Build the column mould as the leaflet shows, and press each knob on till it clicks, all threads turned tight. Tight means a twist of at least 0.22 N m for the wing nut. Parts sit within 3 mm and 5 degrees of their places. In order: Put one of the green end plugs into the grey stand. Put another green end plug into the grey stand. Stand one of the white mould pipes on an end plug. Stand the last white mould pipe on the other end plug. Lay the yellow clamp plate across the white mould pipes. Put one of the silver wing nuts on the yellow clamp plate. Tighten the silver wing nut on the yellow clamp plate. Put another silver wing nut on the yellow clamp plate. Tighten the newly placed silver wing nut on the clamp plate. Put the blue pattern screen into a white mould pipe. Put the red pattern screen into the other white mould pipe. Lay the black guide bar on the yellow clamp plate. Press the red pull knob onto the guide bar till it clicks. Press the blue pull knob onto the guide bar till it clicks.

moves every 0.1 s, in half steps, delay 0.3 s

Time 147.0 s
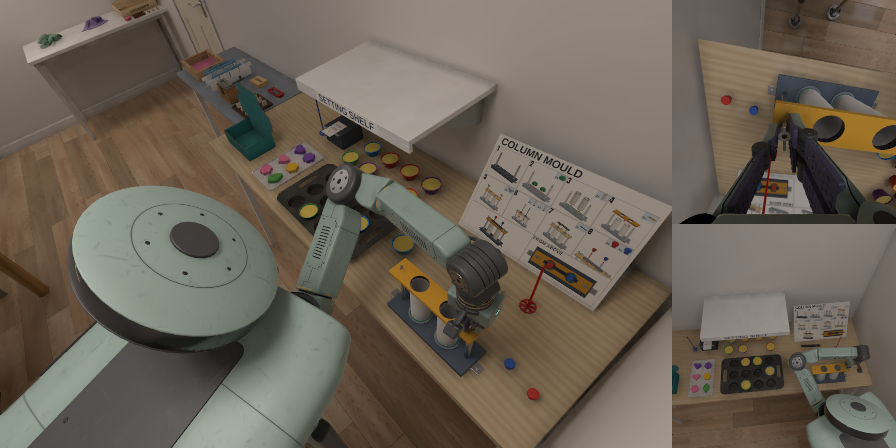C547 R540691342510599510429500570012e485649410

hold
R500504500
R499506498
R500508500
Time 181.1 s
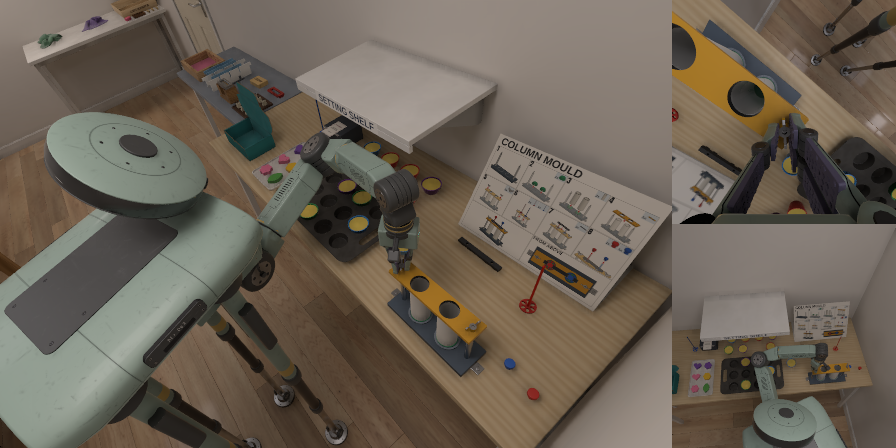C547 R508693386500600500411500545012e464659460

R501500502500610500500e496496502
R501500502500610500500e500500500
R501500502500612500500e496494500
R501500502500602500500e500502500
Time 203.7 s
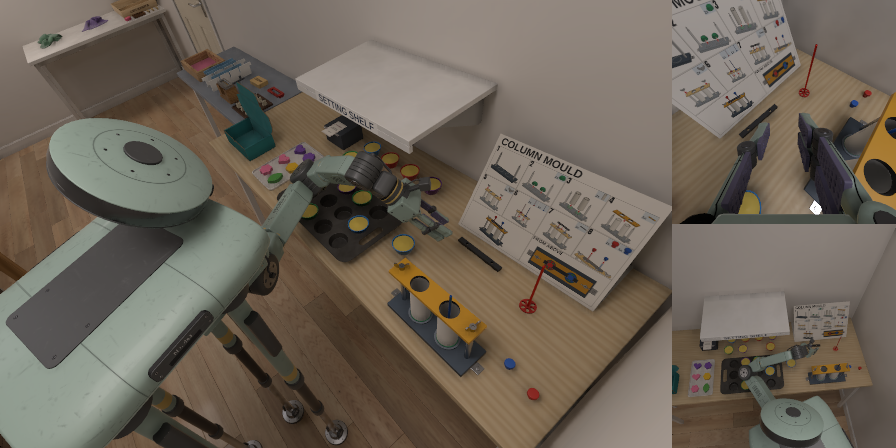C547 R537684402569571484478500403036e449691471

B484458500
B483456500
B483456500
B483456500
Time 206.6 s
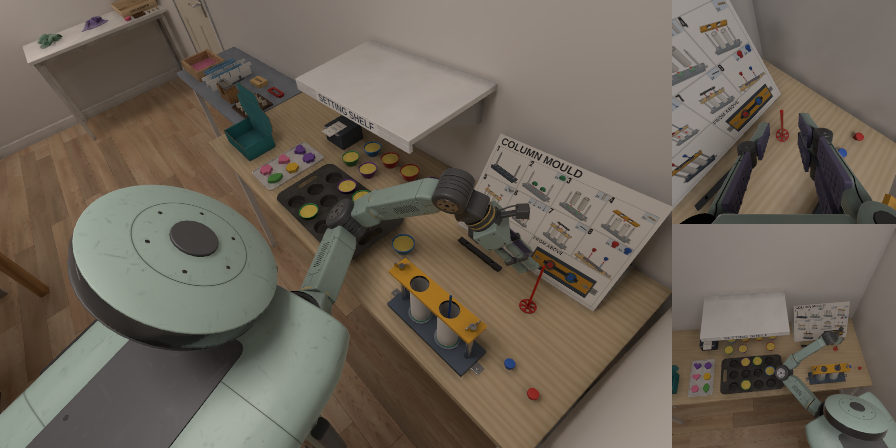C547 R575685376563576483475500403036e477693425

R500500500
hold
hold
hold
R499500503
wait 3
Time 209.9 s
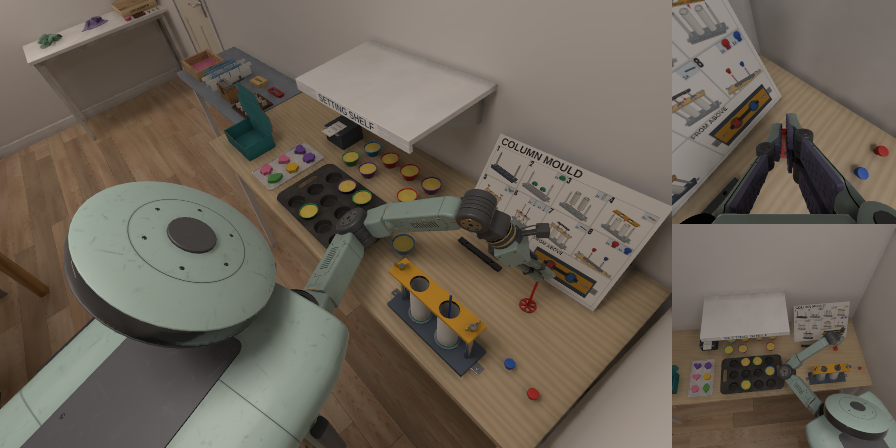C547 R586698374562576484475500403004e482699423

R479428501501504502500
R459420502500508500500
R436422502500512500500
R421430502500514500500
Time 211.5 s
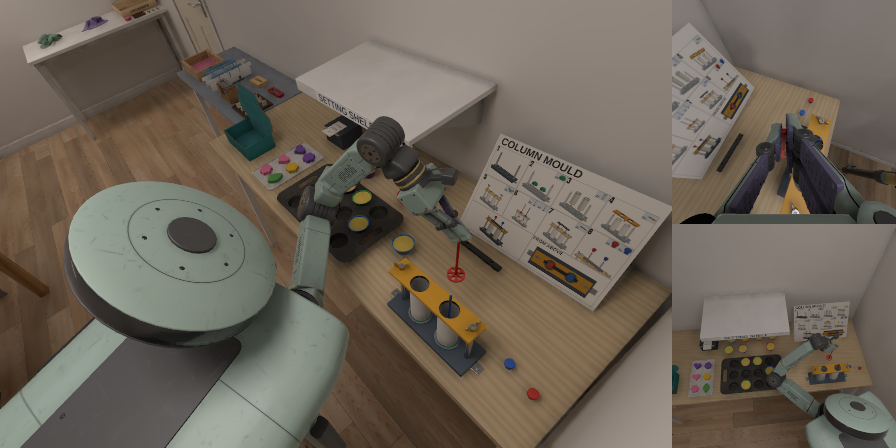C547 R533652374554576465445501416004e451675428

R466534499501508502500e480538505
R487542500
R496530500
hold
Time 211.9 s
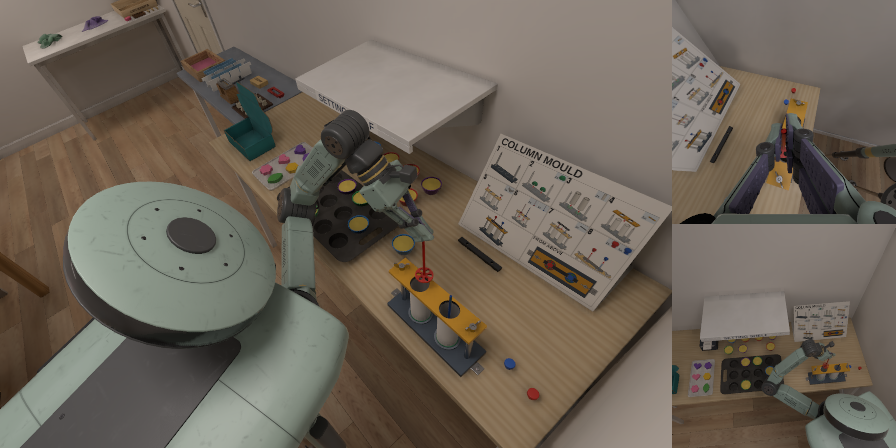C547 R517651373550577460437501422004e442679429

hold
hold
R503504501
R504506503
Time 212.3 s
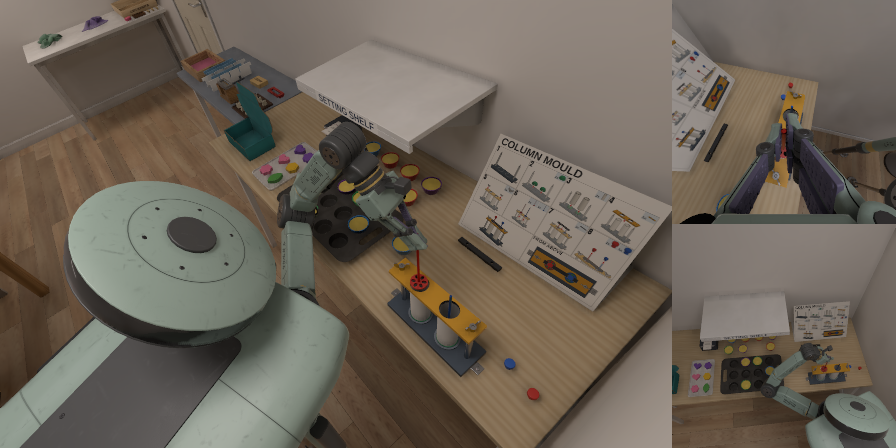C547 R516656373550577460436501423004e441682429

R503512501
R502516499
R500520500
R500518500
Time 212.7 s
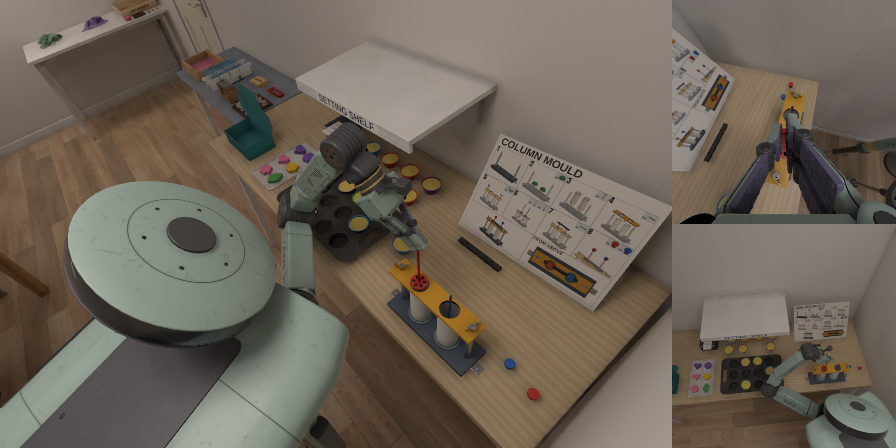C547 R517657373550577460436501423004e441683429

R500512500
hold
hold
hold
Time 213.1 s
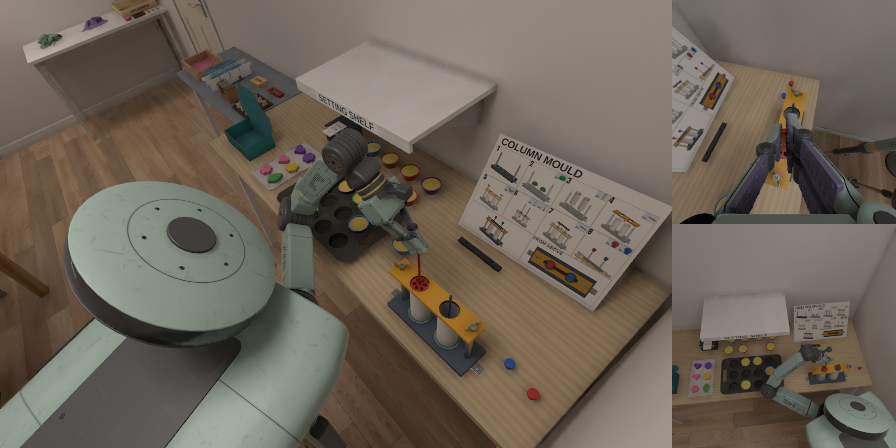C547 R517661373550577460436501423004e441686429

R500534500
R500570500
R500588500
R500584500
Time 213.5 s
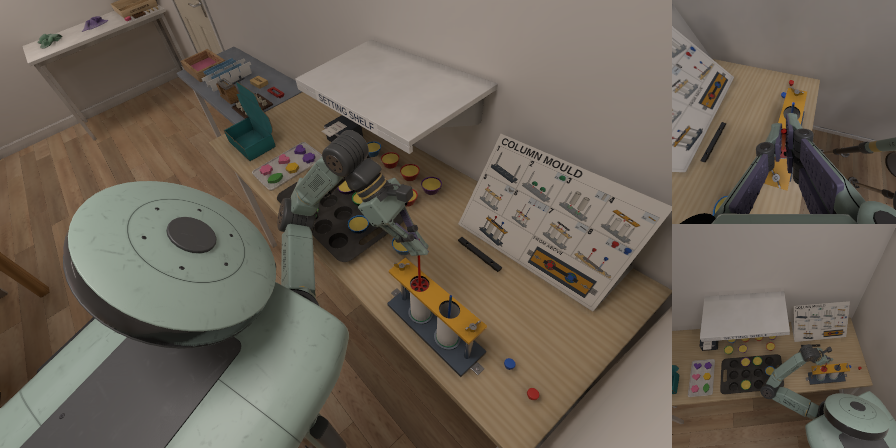C547 R517663373550577460437501423004e440688429

R500584500
R500582500
R500556500
R500528500
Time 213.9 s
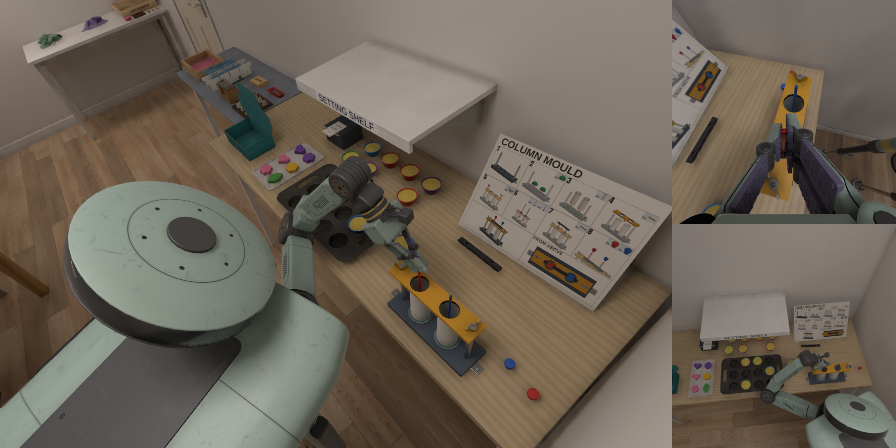C547 R517682373550576459436501423004e436704428

hold
hold
hold
R500500500500500500530
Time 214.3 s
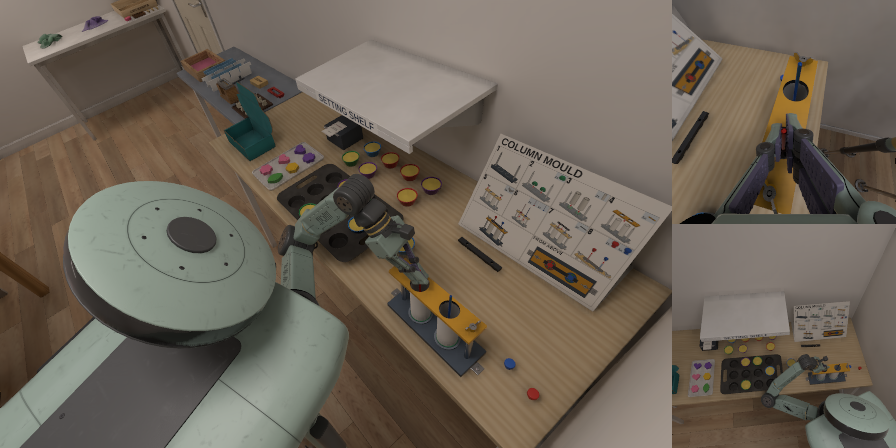C547 R517689373550577460436501423004e434711426

hold
hold
hold
hold
hold
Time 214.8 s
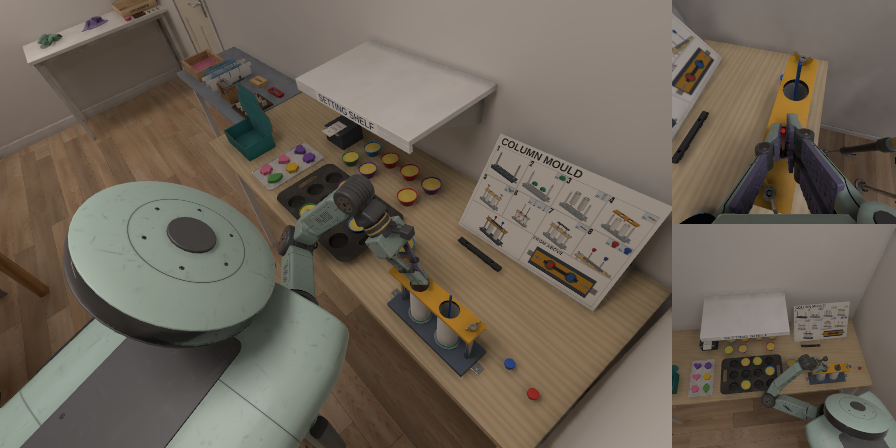C547 R517689373550577460436501423013e434711426

hold
hold
hold
hold
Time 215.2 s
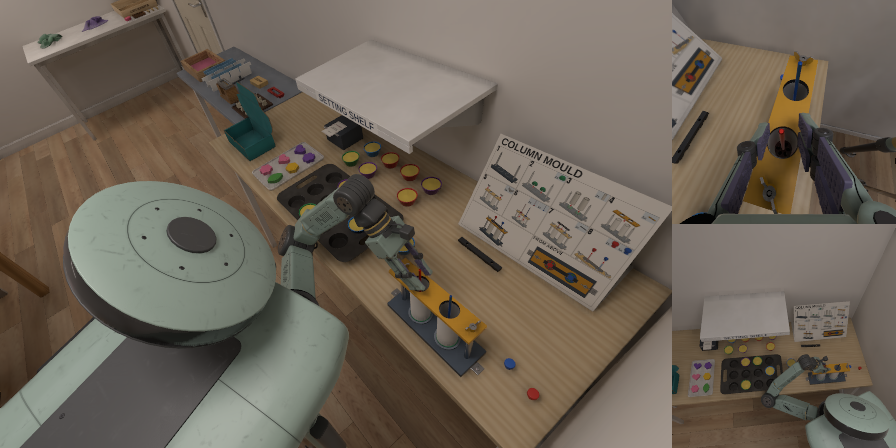C547 R517689373550577460436501423036e434711426

R497496504
R485480511
R475462523
R473450533501502502500e469450504
R481450540503504505500e467432505
R508464549508506512500e481414507
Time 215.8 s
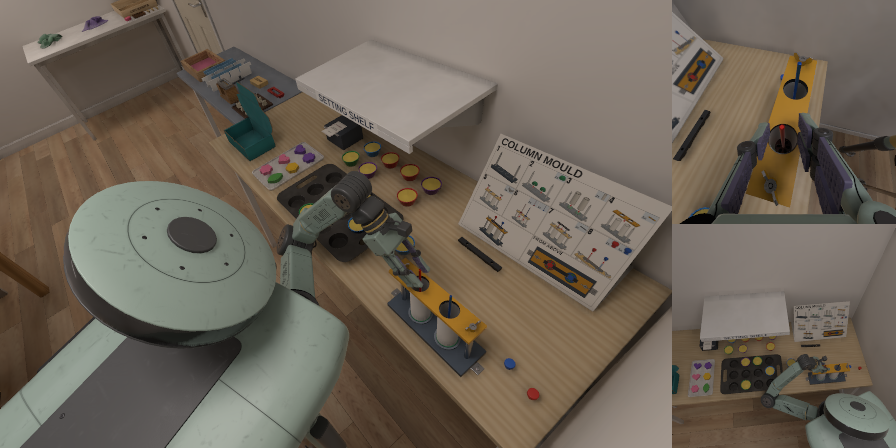C547 R514686376550577460437501423036e433709426

R540484556515510517500
R569512560518512520500e520398506
R584532560522514523500e527386500
R584548555526512521500e548410499
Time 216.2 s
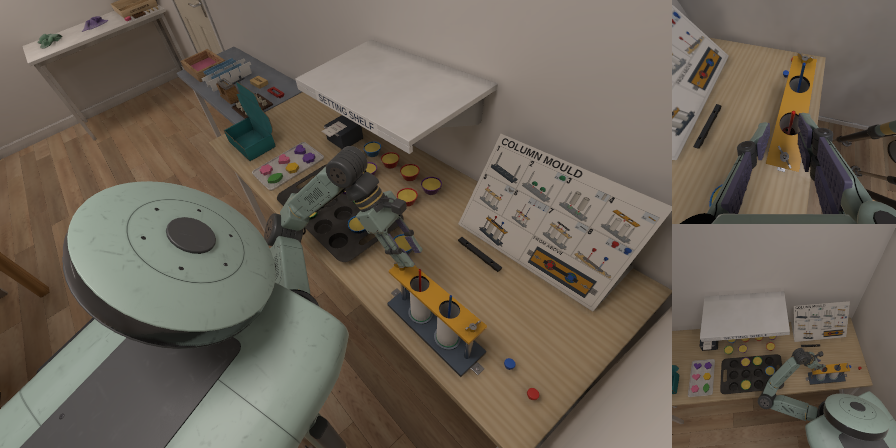C547 R515678385542582462433500426036e430694428

R587558547527510518500e573442500
R589566542528510517500e573442496
R586566541528510517500e578446492
R584564542530510517500
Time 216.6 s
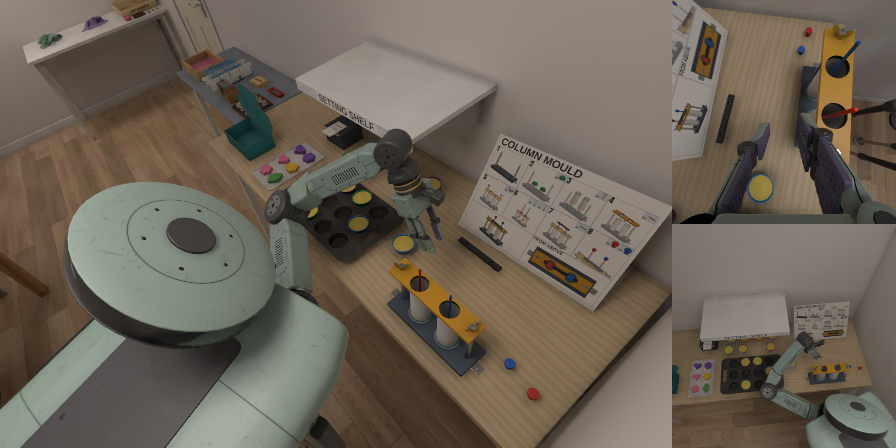C547 R532687397525593472426500432036e440675428

R586568545527510516500
R583566549524510513500
R578564551519510513500
R572568552515510513500
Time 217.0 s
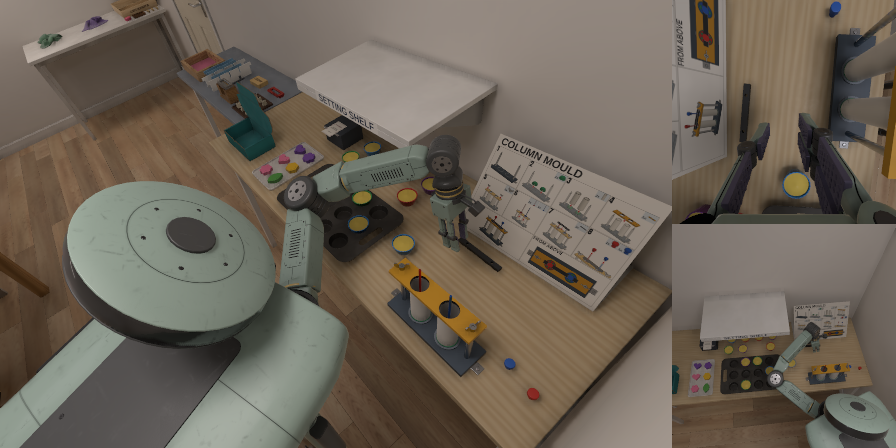C547 R550700406511599489421502438036e458667426

R560572547511508510500
R539570530
R519560513504502500500
R505536502
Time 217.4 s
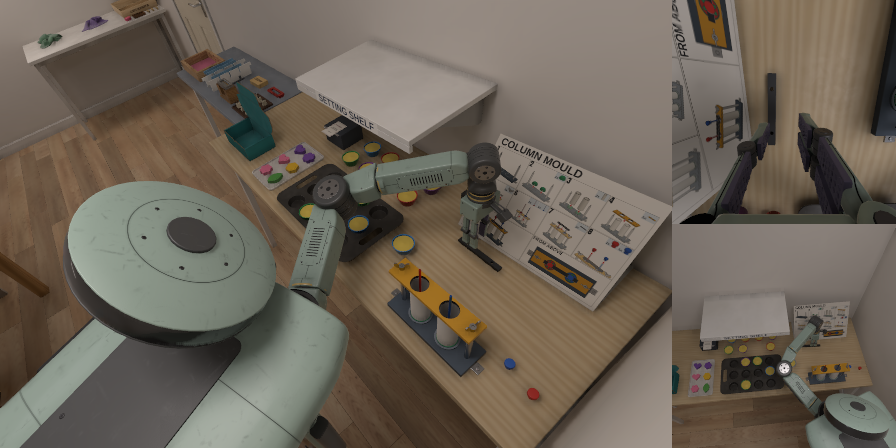C547 R564713417500600499417499444036e475669423

R502514499
hold
hold
R500518496
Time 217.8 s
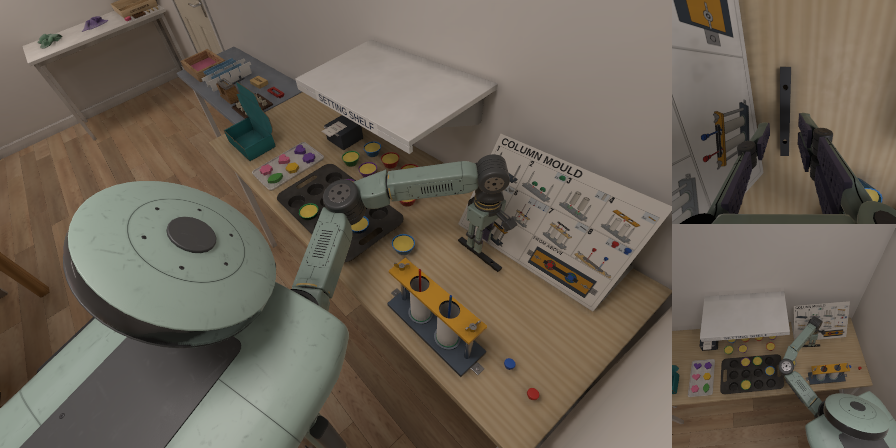C547 R566721419500600500417500444036e477673424

R502534495498502501500
R500542496
R501540497
R499536498
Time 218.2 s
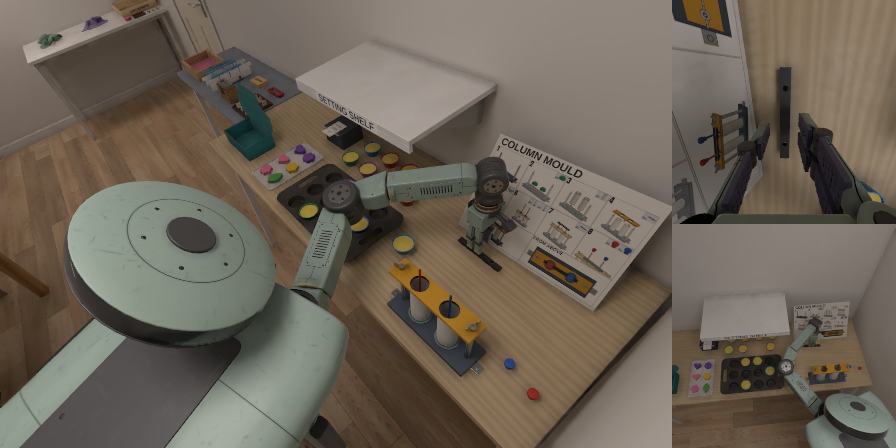C547 R566725418500600500417500445036e477675424

R500530500
R500518500
hold
R500500500
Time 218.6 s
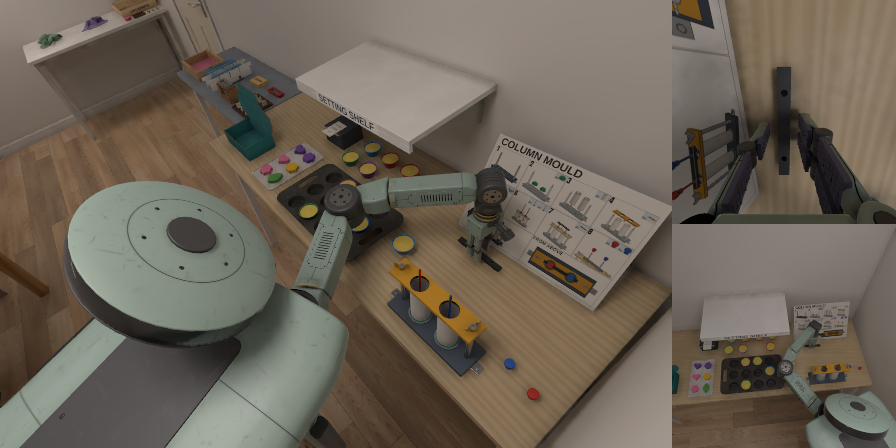C547 R566732418500600500416500445036e476678424

hold
R500500500500500500464
R500500500
hold
hold
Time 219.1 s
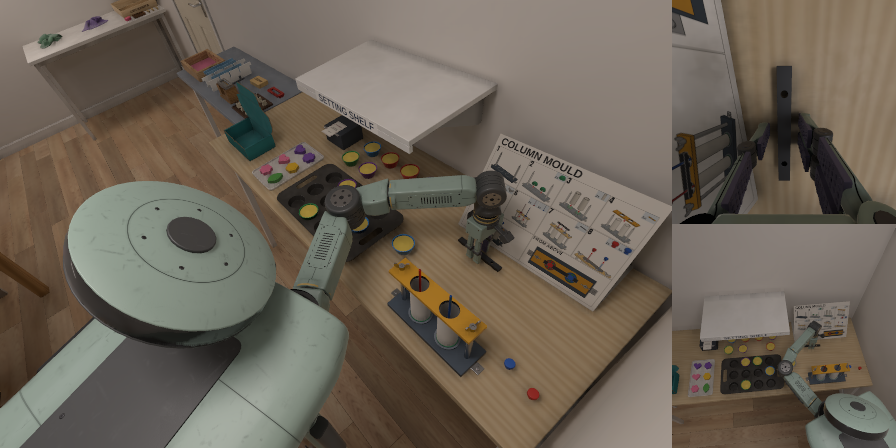C547 R566733418500600500416500445036e476679425

hold
hold
hold
hold
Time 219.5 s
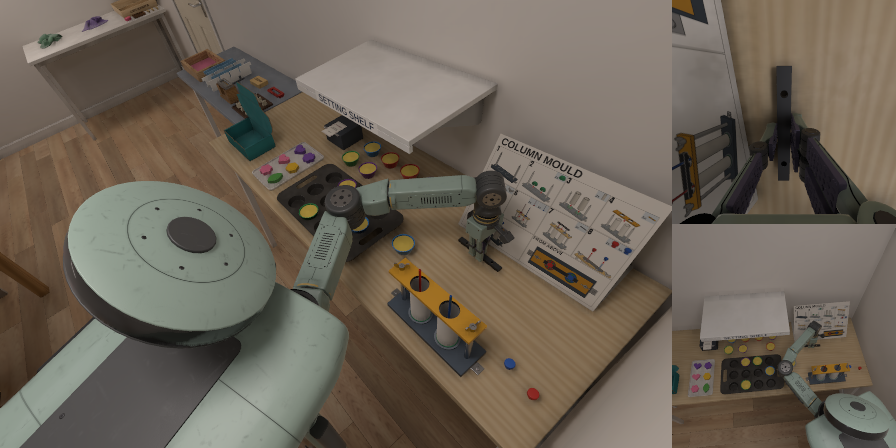C547 R566733418500600500416500445016e476679425

R500496500
R500474500
R496448497
R484428481502500499500
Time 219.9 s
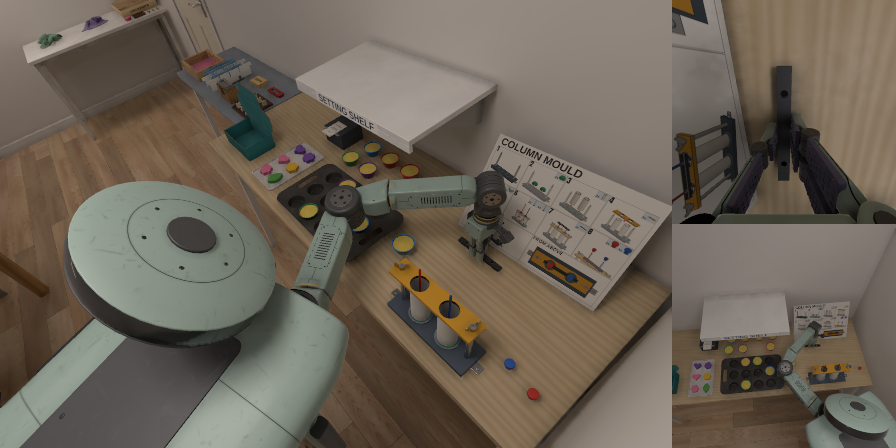C547 R566733418500600500416500445015e476679425

R468418465503498501500
R453418452
R444424443501498502500
R439428438
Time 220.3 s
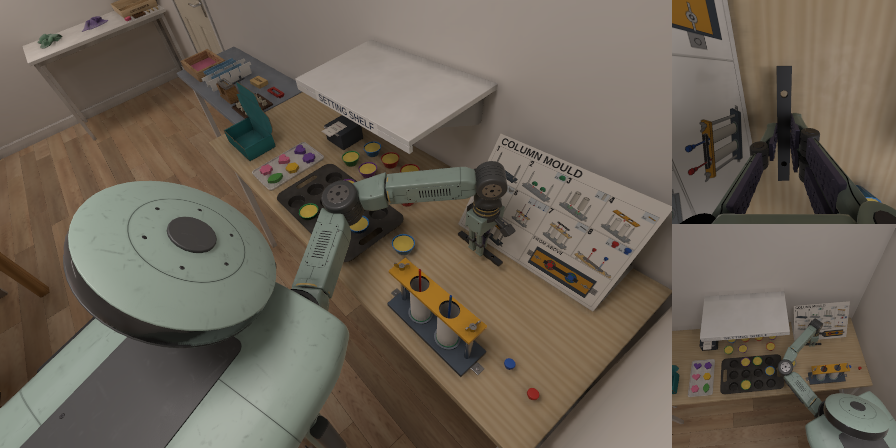C547 R563720414500600501417501445015e474671424

R439428438500498500500
R438426441
R437424442499498503500
R437422443497498504500
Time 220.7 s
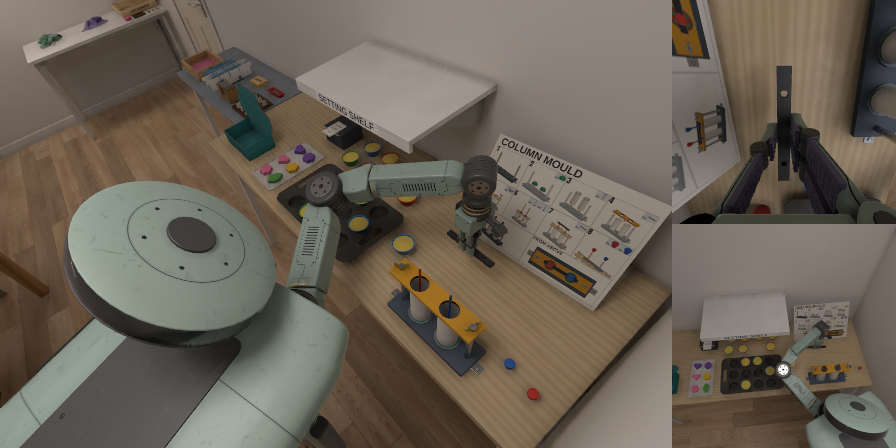C547 R551704402501600502417502444015e466662424

R437422443
R437424443498498501500
R434428441498498501500
R430436438496498502500
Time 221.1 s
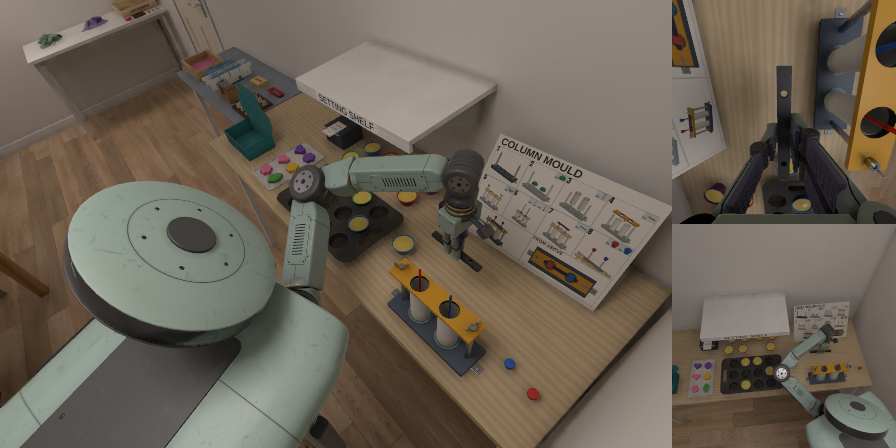C547 R539688390500600502418501443015e459654422

R427446435496498502500
R422466431
R421490432499496503500
R433510443
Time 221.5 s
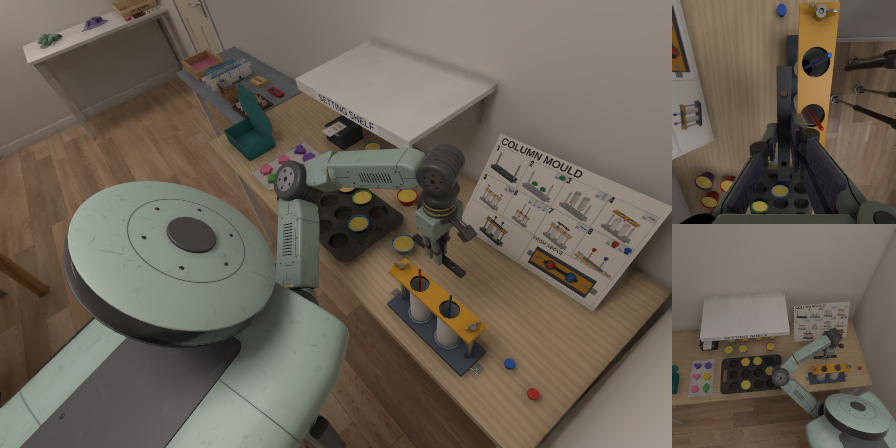C547 R525675377501600501419501442015e451646418

R453520463
R477516480
hold
R499500498497500499500
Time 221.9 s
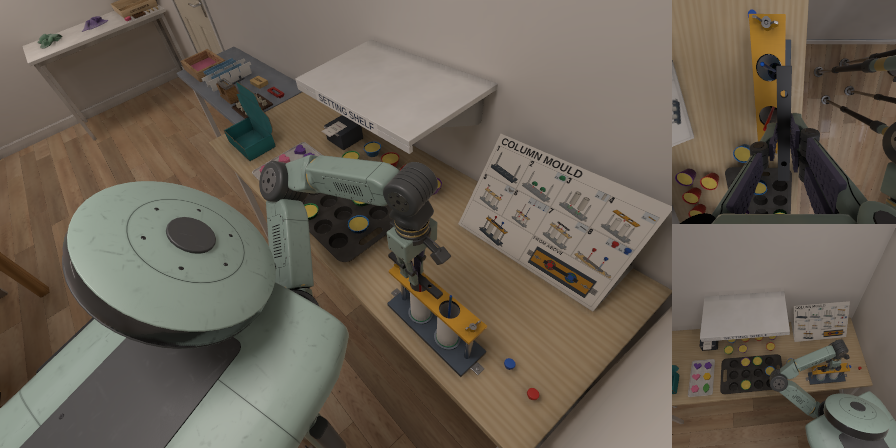C547 R511675365500600501420501440015e445644417

hold
hold
R515500499
R529500500
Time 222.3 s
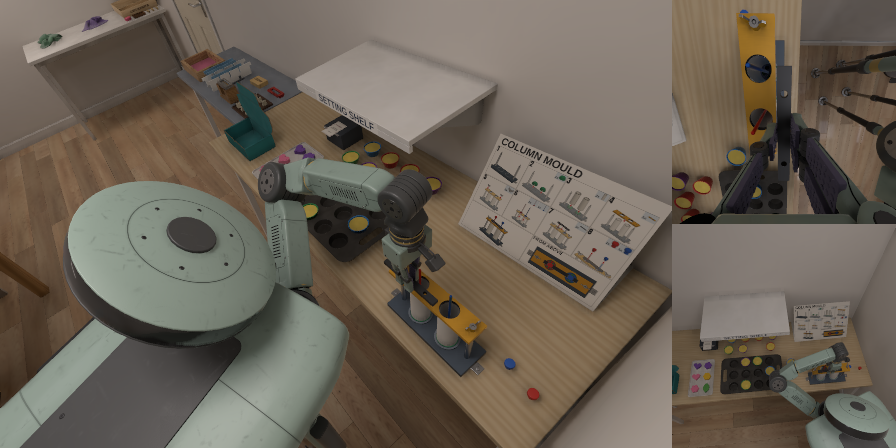C547 R510676364500600500420500440015e444645418

R538500500
R538500500
R538500502
R536500501502502499500
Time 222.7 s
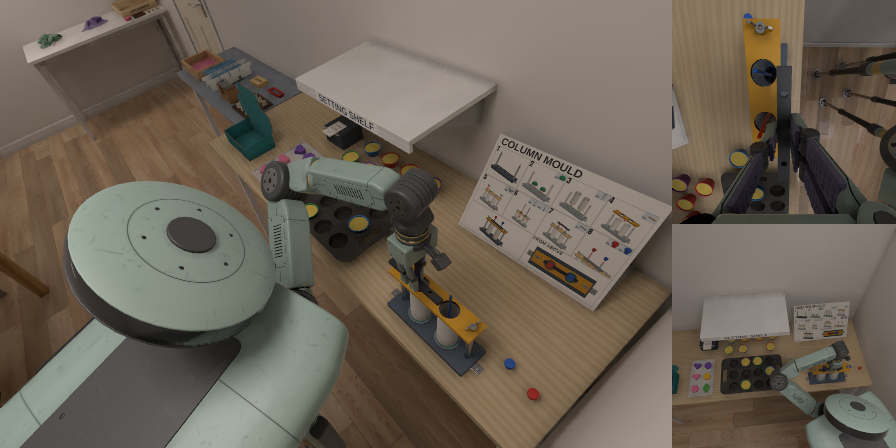C547 R515676364500600500420500440015e448644417

R531504501
R522506500
R513504500
R504502500
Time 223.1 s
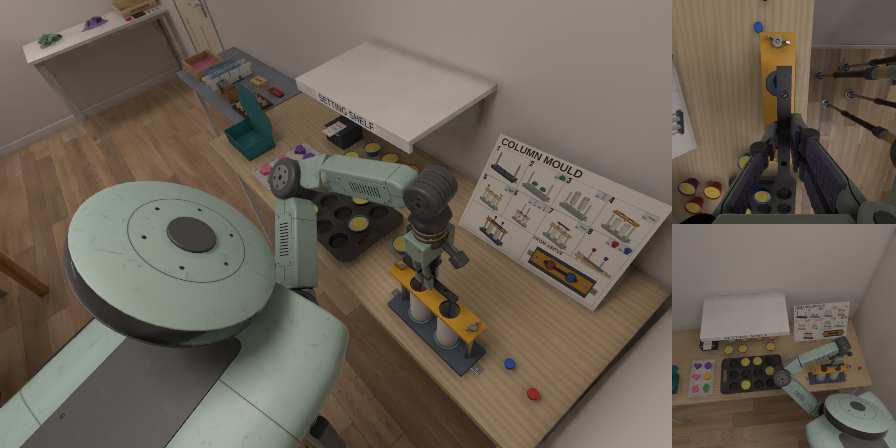C547 R522676364500600501419500441015e454642416

hold
hold
R500506500e500512500
R500512500e500512500
R500518500
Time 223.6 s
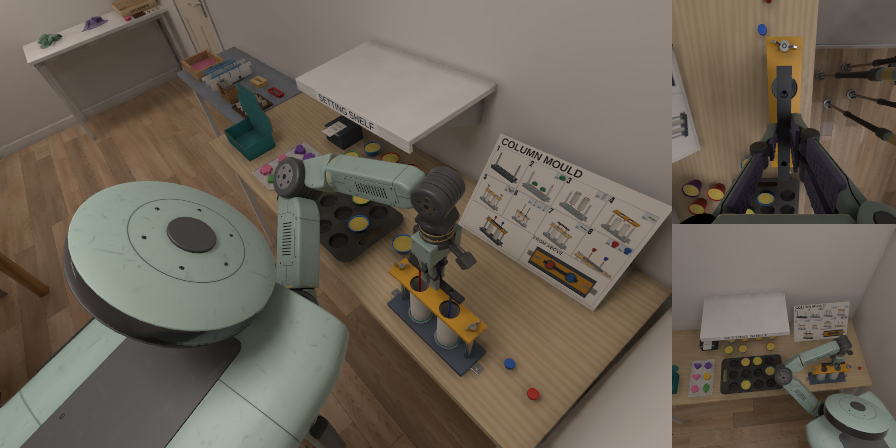C547 R524677365500600501419501441015e455642416

R500520500
R497536499
R498548501
R500556500
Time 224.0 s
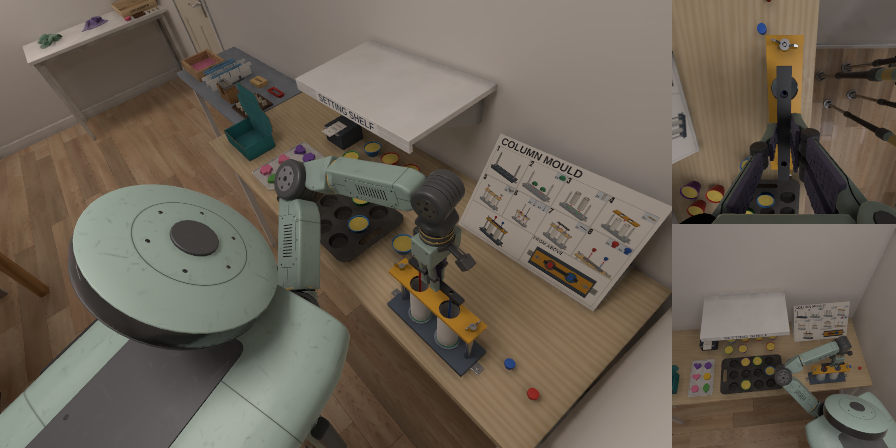C547 R524680365500600501419500441015e455644416

R500556500
R500540500
R500524500
R500508500
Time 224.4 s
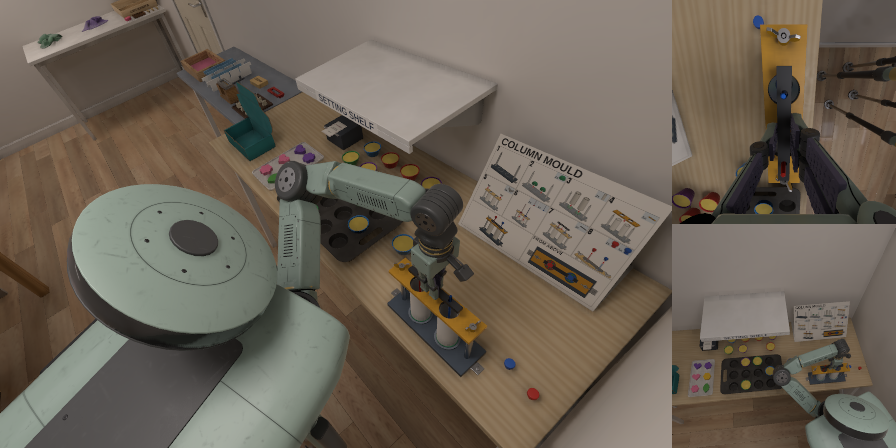C547 R524690365500600501419500441015e454648419

hold
R500502500500498500500
hold
hold
